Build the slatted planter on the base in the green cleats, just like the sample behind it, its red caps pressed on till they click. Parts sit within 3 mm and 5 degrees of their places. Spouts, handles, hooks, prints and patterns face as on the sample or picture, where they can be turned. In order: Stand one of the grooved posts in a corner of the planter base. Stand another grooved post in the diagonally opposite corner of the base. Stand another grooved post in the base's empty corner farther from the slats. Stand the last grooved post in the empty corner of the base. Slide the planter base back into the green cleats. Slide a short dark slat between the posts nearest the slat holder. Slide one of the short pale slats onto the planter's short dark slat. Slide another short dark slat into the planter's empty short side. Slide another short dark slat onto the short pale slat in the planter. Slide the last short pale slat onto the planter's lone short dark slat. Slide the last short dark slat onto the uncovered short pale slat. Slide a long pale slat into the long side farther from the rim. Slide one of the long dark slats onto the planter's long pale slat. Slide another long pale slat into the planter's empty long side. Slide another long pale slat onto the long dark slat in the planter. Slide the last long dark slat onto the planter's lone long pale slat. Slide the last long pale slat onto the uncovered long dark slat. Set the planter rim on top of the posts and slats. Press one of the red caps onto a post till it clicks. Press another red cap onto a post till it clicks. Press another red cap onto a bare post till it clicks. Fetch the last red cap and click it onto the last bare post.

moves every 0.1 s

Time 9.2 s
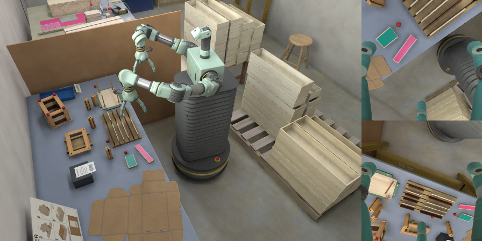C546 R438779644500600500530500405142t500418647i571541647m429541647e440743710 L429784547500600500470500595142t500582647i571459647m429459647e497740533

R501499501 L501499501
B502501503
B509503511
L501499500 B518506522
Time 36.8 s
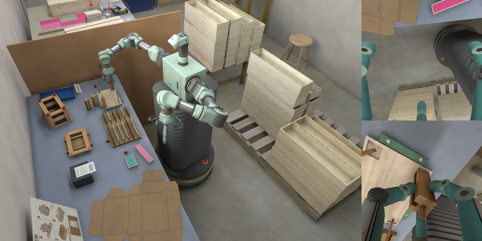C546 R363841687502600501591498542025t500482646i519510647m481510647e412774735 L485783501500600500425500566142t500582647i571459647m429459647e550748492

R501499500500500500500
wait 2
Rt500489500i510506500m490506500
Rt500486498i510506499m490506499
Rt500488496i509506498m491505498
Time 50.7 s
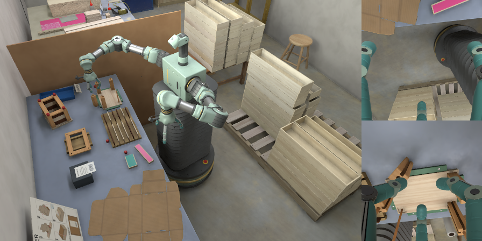C546 R337829650500600500528500596052t500466647i529517646m470517647e389761700 L485783501500600500425500566142t500582647i571459647m429459647e551748492

R502505466500522500500
R502504472500518500500
R501503479499514500500
R501501489499508500500
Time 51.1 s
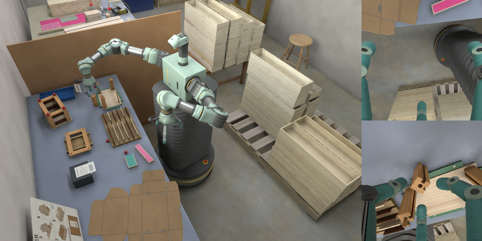C546 R337831641500600500547500588052t500466647i529517646m470517647e386762692 L485783501500600500425500566142t500582647i571459647m429459647e551748492

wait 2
R501499501500500500500
hold
R501500500
R501505500
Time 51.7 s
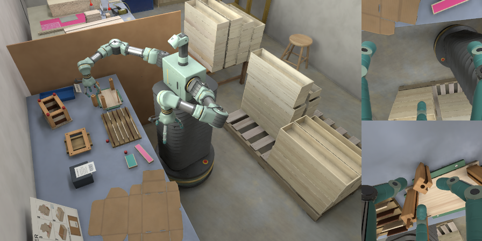C546 R337831640500600500549500587052t500466647i529517646m470517647e386763691 L485783501500600500425500566142t500582647i571459647m429459647e551748492

R501512501500501500500
R501522501
R501528501
R501527501
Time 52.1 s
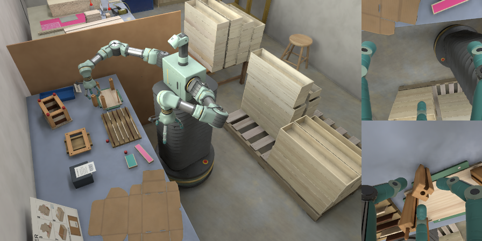C546 R337837640500600500549500587052t500466647i529517646m470517647e386766690 L485783501500600500425500566142t500582647i571459647m429459647e551748492

R501520500
R501511501
hold
hold
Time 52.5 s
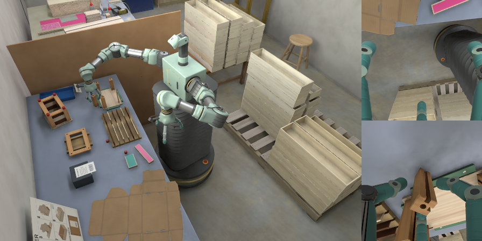C546 R337843640500600500549500587052t500466647i529517646m470517647e385769690 L485783501500600500425500566142t500582647i571459647m429459647e551748492

hold
Rt500510500i491495500m508495500
Rt500517500i489494500m512494500
Ri490494500
